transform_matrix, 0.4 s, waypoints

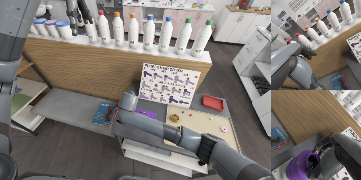R 517 90 1043, 5 -6 -100, 98 19 4, 44, tips 17 15 124, 26 75 125, 6 76 125, -13 42 57. L 562 251 1471, 0 0 -100, -100 0 0, 96, tips 17 13 122, 29 -106 123, 6 -107 125, -18 -107 121. Base. Camera 128 8 1625, 66 7 -75, 10 -99 0
right matrix: -0.188 0.981 0.047 0.517 0.980 0.191 -0.057 0.090 -0.065 0.035 -0.997 1.043; gripper: 0.044; thumb: 0.017 0.015 0.124; index: 0.026 0.075 0.125; middle: 0.006 0.076 0.125; ring: -0.013 0.042 0.057
left matrix: 0.000 -1.000 -0.001 0.562 -1.000 0.000 0.000 0.251 0.000 0.001 -1.000 1.471; gripper: 0.096; thumb: 0.017 0.013 0.122; index: 0.029 -0.106 0.123; middle: 0.006 -0.107 0.125; ring: -0.018 -0.107 0.121
base: 0.000 0.000 0.000

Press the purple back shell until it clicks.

right matrix: -0.188 0.981 0.050 0.518 0.980 0.191 -0.055 0.091 -0.063 0.039 -0.997 1.035; gripper: 0.029; thumb: 0.018 0.036 0.120; index: 0.025 0.067 0.123; middle: 0.006 0.064 0.122; ring: -0.013 0.041 0.057
